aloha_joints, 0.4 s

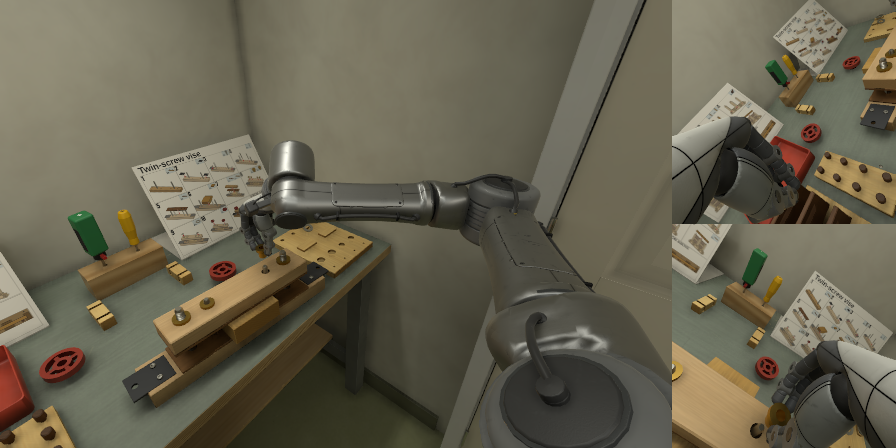R joints 55 71 -51 116 57 -70 53, 673 -309 1003, 0 -1 -100, 99 11 0, 21, tips 15 30 134, 26 68 135, 7 68 135, -11 47 60. L joints 60 78 -51 135 65 -70 55, 573 239 1053, 0 0 -100, -94 34 0, 0, tips 18 -45 134, 26 -55 135, 6 -53 135, -11 -45 65. Torso joints 696. Base. Head -40 31. Camera 124 -58 1417, 65 -55 -52, -64 -76 0
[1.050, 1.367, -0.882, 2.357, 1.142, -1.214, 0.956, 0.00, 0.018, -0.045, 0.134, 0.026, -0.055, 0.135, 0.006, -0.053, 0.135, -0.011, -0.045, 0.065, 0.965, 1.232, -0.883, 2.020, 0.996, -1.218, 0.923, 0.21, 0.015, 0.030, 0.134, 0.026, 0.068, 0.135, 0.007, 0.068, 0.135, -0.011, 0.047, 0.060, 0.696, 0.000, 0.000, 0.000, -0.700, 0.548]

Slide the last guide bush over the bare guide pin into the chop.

[1.050, 1.367, -0.882, 2.358, 1.141, -1.214, 0.957, 0.00, 0.018, -0.048, 0.133, 0.025, -0.053, 0.134, 0.006, -0.053, 0.134, -0.011, -0.045, 0.065, 0.958, 1.231, -0.884, 2.017, 0.991, -1.211, 0.923, 0.06, 0.011, 0.041, 0.131, 0.025, 0.064, 0.134, 0.006, 0.061, 0.132, -0.011, 0.046, 0.060, 0.696, 0.000, 0.000, 0.000, -0.701, 0.548]
